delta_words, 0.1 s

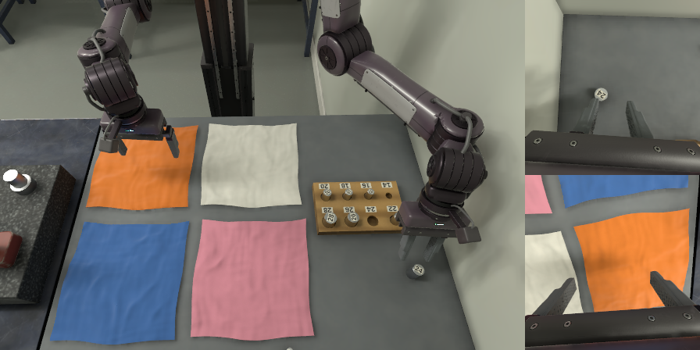R -253 603 401, 0 100 0, -100 0 5, 110. L 316 643 179, -2 91 -42, -100 0 5, 40. Base. Camera 1626, 1 87 49, 100 -1 0

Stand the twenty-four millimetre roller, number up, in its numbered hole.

R right 0 L right 17 down 14 near 17 tipaway 0 open 3 B500500500
